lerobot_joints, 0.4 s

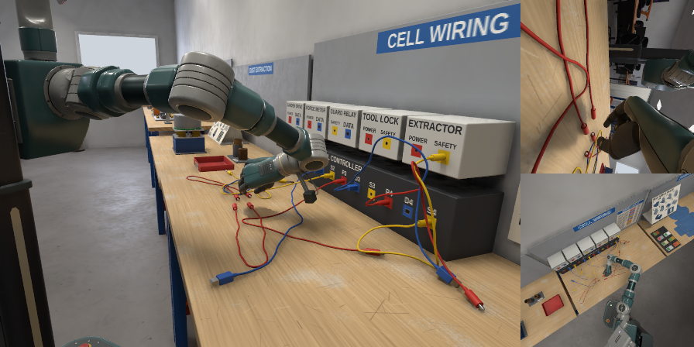R joints 66 102 -94 83 -26 92 -8, 301 -449 54, 56 56 -61, -71 71 0, 9, tips 15 29 125, 15 64 125, 6 43 74, -10 40 66, -21 39 60. Torso joints 613. Base. Camera -483 -871 339, 86 43 -25, 45 -89 1
{"j1.pos": 65.5, "j2.pos": 101.8, "j3.pos": -94.3, "j4.pos": 83.5, "j5.pos": -25.8, "j6.pos": 91.9, "j7.pos": -8.0, "grip.pos": 10, "thumb_x.pos": 15.3, "thumb_y.pos": 29.2, "thumb_z.pos": 124.6, "index_x.pos": 15.4, "index_y.pos": 64.0, "index_z.pos": 125.3, "middle_x.pos": 5.9, "middle_y.pos": 43.1, "middle_z.pos": 74.2, "ring_x.pos": -10.0, "ring_y.pos": 40.1, "ring_z.pos": 66.1, "little_x.pos": -21.5, "little_y.pos": 39.2, "little_z.pos": 59.7, "t1.pos": 612.6, "forward.pos": 0.0, "left.pos": 0.0, "turn_left.pos": 0.0}

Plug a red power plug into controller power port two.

{"j1.pos": 62.8, "j2.pos": 97.5, "j3.pos": -98.1, "j4.pos": 79.8, "j5.pos": -24.5, "j6.pos": 88.9, "j7.pos": -13.6, "grip.pos": 9, "thumb_x.pos": 15.2, "thumb_y.pos": 29.3, "thumb_z.pos": 124.6, "index_x.pos": 15.2, "index_y.pos": 63.9, "index_z.pos": 125.2, "middle_x.pos": 6.2, "middle_y.pos": 43.2, "middle_z.pos": 74.0, "ring_x.pos": -10.0, "ring_y.pos": 40.0, "ring_z.pos": 65.9, "little_x.pos": -20.9, "little_y.pos": 39.4, "little_z.pos": 59.1, "t1.pos": 612.6, "forward.pos": 0.0, "left.pos": 0.0, "turn_left.pos": 0.0}
